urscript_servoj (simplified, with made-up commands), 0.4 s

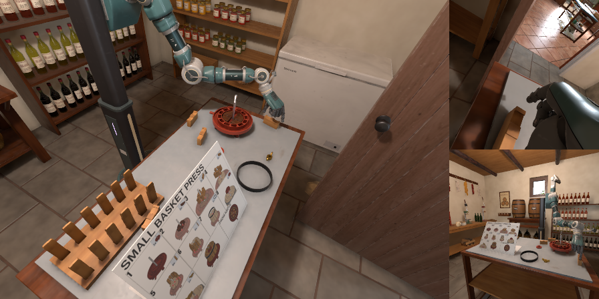R joints 12 20 61 71 -23 -63 44, 292 -695 880, 6 -2 -100, -19 -98 1, 68, tips 18 -9 124, 15 104 124, 6 44 74, -10 41 66, -21 39 60. Torso joints 874. Base. Camera -654 -841 1549, 64 27 -72, 47 -88 8
servoj([0.2114, 0.3459, 1.0576, 1.2467, -0.4082, -1.1050, 0.7732])
rq_move(75)
set_thumb([0.018, -0.009, 0.124])
set_index([0.015, 0.104, 0.124])
set_middle([0.006, 0.044, 0.074])
set_ring([-0.010, 0.041, 0.066])
set_little([-0.021, 0.039, 0.060])
set_torso([0.874])
set_base([0.000, 0.000, 0.0000])

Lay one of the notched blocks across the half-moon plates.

servoj([0.2109, 0.3475, 1.0567, 1.2342, -0.4070, -1.0939, 0.7742])
rq_move(88)
set_thumb([0.015, -0.003, 0.124])
set_index([0.015, 0.101, 0.125])
set_ring([-0.010, 0.040, 0.065])
